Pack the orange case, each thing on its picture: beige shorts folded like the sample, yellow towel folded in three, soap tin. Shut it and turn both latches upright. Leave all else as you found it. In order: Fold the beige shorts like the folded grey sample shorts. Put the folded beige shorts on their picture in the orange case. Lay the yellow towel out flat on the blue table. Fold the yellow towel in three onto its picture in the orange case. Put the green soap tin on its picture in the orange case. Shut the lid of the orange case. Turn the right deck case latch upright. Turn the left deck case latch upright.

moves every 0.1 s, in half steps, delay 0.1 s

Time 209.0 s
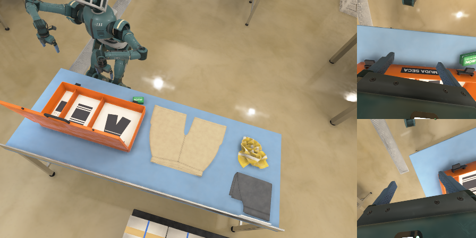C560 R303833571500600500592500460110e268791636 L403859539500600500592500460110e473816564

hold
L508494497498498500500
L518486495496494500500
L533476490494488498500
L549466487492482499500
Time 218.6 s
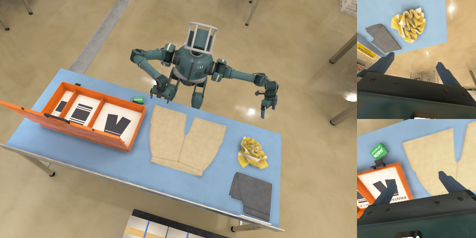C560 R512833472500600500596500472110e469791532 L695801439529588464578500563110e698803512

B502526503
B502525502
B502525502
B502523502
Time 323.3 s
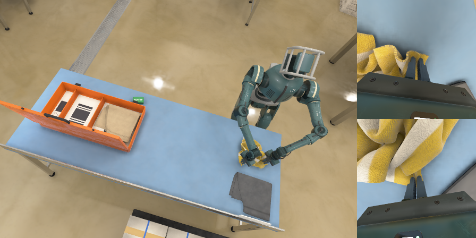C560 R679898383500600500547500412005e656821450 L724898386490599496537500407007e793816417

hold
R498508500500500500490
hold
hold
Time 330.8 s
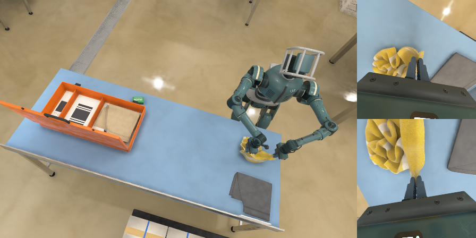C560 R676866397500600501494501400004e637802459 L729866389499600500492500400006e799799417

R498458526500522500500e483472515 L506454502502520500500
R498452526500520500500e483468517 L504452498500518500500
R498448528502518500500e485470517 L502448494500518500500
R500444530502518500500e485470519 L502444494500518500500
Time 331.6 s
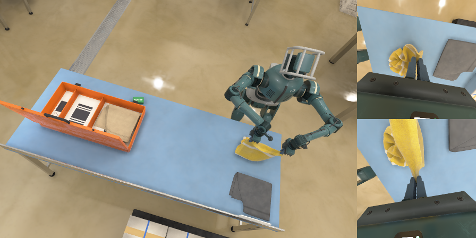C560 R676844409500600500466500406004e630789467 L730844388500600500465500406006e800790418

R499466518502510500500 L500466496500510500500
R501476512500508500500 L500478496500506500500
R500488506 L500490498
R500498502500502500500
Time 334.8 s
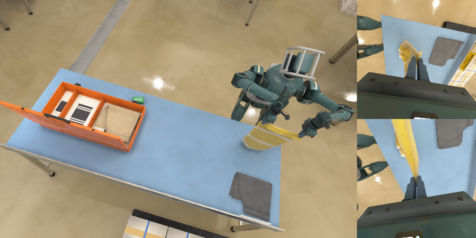C560 R678794418498600493468493406004e635765477 L737795399497600492469492405006e804767428

R502442506e524456522 L507438514496498500500e496458530
R502440506496496500500e525462518 L507440514496496502500e496460530
R502440506494496502500e525466516 L507442512496496502500e494464528
R502448506494496502500e525468516 L507446512496498500500e494468526
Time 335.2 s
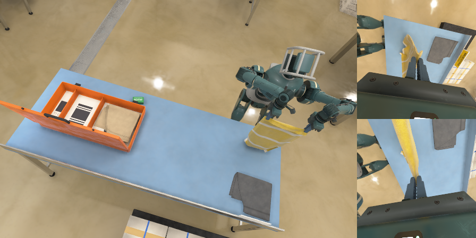C560 R678781420497599490471490405004e640756481 L738781402497599490471489405006e804757434

R502454504e523474512 L505452510496498500500e492470527
R502466504498498500500e519482509 L505464508e495478520
R500476502e513486509 L502476504498498500500
R500488500 L502490502
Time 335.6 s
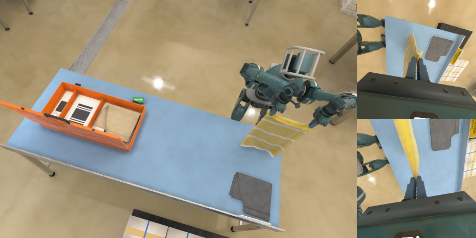C560 R679771421497599487473487405004e645750484 L740771404496599487473486405006e802751440

hold
L500500500
hold
hold
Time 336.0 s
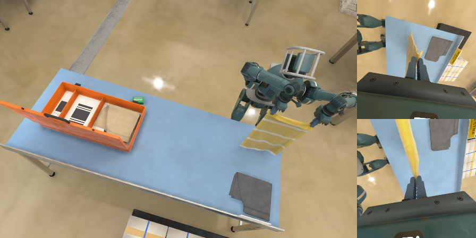C560 R679770421497599487473487405004e646749484 L740770404496599487473486405006e802750440

hold
hold
hold
hold
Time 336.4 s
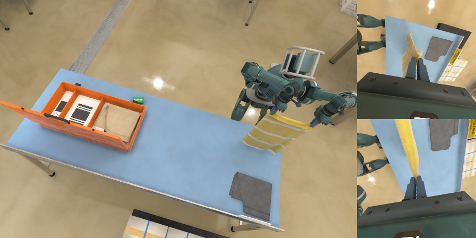C560 R679770421497599487473487405004e646749484 L740770404496599487473486405006e802750440

hold
hold
hold
hold
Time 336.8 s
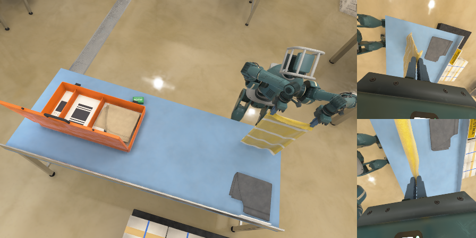C560 R679770421497599487473487405004e646749484 L740770404496599487473486405006e802750440

hold
hold
hold
hold
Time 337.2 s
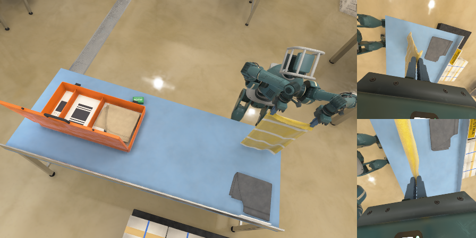C560 R679770421497599487473487405004e646749484 L740770404496599487473486405006e802750440

hold
hold
hold
hold
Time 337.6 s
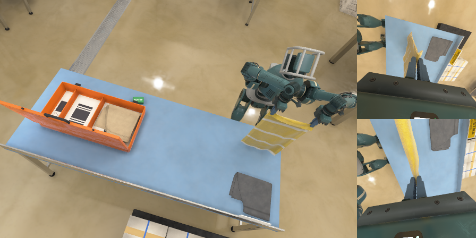C560 R679770421497599487473487405004e646749484 L740770404496599487473486405006e802750440

hold
hold
hold
hold
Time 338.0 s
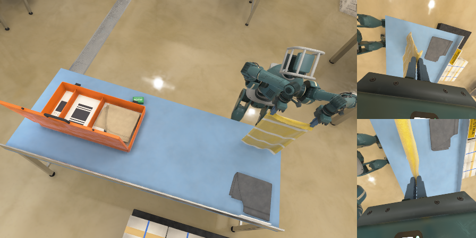C560 R679770421497599487473487405004e646749484 L740770404496599487473486405006e802750440

hold
hold
hold
hold
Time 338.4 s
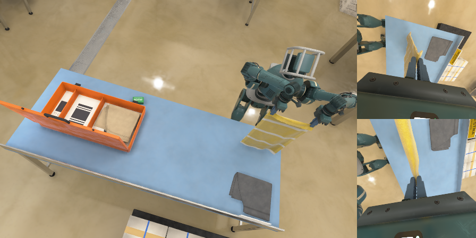C560 R679770421497599487473487405004e646749484 L740770404496599487473486405006e802750440

hold
B499497500
B497494500
B496491500
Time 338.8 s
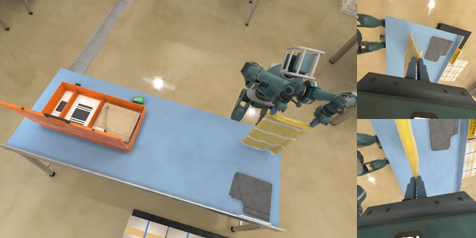C560 R679770421497599487473487405004e645749484 L740770404496599487473486405006e802750441

B495489500
B494486500
B493484499
B492481499
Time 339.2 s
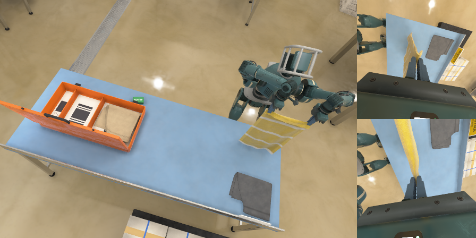C560 R675770424497599487473487405004e641749488 L735770407496599487473486405006e798750444

B491479500
B490477500
B489475499
B488472499
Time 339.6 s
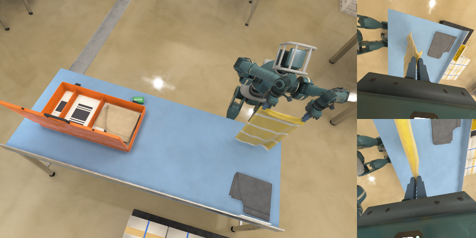C560 R667770430497599487473487405004e633749494 L727770413496599487473486405006e790750450

B487470499
B486468500
B485467500
B485465499
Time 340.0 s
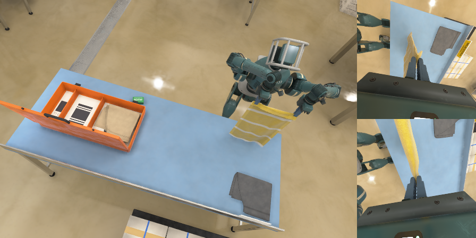C560 R656770439497599487472487405004e622749503 L716770422496599487473486405006e779750458

B485464499
B484463499
B483462499
B483461499
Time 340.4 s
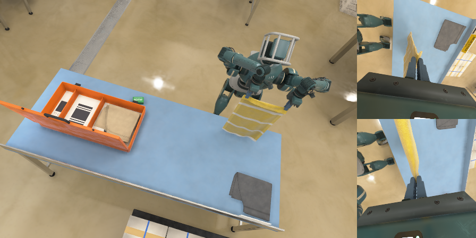C560 R642770449497599487472487405004e609749513 L702770432496599487473486405006e765750468

B483461499
B483460499
B483460499
B483460500
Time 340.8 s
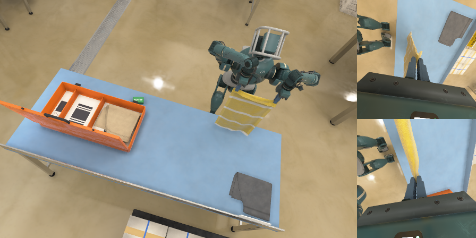C560 R627770461497599487472487405004e594749525 L687770444496599487472486405006e750750480

B483461500
B483461499
B483461499
B483462499
